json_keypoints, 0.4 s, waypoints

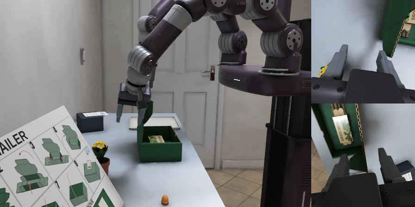R 502 -14 270, 9 -1 -100, 100 -1 9, 58. L 567 171 181, 13 -47 -87, -99 2 -15, 58. Base. Camera 639 1087 413, -17 -97 -19, -99 17 1
{"right": {"points": [490.6, -12.8, 389.5, 463.0, -13.7, 266.4, 540.5, -14.7, 273.7]}, "left": {"points": [552.0, 227.9, 285.7, 528.5, 171.9, 175.1, 605.7, 170.3, 187.1]}, "base": [0.0, 0.0, 0.000]}

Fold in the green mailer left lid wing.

{"right": {"points": [491.2, -14.4, 388.7, 482.9, -14.7, 267.5, 520.6, -15.2, 270.9]}, "left": {"points": [552.1, 227.8, 285.6, 528.7, 171.8, 175.0, 605.9, 170.2, 187.0]}, "base": [0.0, 0.1, 0.000]}
